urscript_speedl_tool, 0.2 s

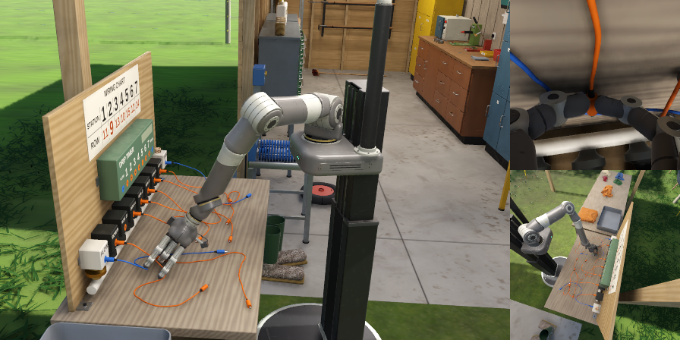R -309 989 1566, -59 80 -9, -7 -16 -98, 5, tips 0 -18 161, 30 98 174, 0 10 160, -30 92 177. Base. Camera 1005, 1 38 93, 100 -3 0

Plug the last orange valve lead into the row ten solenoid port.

speedl(in_tool([-0.004, 0.005, -0.004, 0.00, 0.00, 0.00]), a=5)
rq_move(255)
set_thumb([0.000, 0.015, -0.018])
set_index([0.000, 0.006, -0.001])
set_middle([0.000, -0.021, -0.030])
set_ring([0.000, 0.000, 0.000])
set_base([0.000, 0.000, 0.00])
